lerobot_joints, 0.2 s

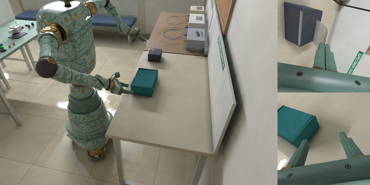R joints 98 67 -133 116 -30 -18 -61, 489 -244 158, 68 52 -52, 61 -79 0, 68. L joints 41 90 -77 123 -12 -42 30, 453 424 173, 88 1 -47, 47 0 88, 0. Torso joints 379. Base. Camera 772 -1173 919, -18 75 -63, 98 22 -2
{"right_j1.pos": 98.2, "right_j2.pos": 66.8, "right_j3.pos": -133.5, "right_j4.pos": 115.7, "right_j5.pos": -29.6, "right_j6.pos": -17.6, "right_j7.pos": -61.2, "right_grip.pos": 62, "left_j1.pos": 41.3, "left_j2.pos": 89.9, "left_j3.pos": -77.3, "left_j4.pos": 122.9, "left_j5.pos": -12.3, "left_j6.pos": -41.6, "left_j7.pos": 30.1, "left_grip.pos": 0, "t1.pos": 378.9, "forward.pos": 0.0, "left.pos": 0.0, "turn_left.pos": 0.0}

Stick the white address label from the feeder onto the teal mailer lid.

{"right_j1.pos": 98.1, "right_j2.pos": 66.8, "right_j3.pos": -133.4, "right_j4.pos": 115.6, "right_j5.pos": -29.6, "right_j6.pos": -17.5, "right_j7.pos": -61.1, "right_grip.pos": 62, "left_j1.pos": 43.1, "left_j2.pos": 87.3, "left_j3.pos": -74.7, "left_j4.pos": 128.1, "left_j5.pos": -0.8, "left_j6.pos": -48.8, "left_j7.pos": 22.5, "left_grip.pos": 0, "t1.pos": 378.8, "forward.pos": 0.1, "left.pos": -0.1, "turn_left.pos": 0.0}
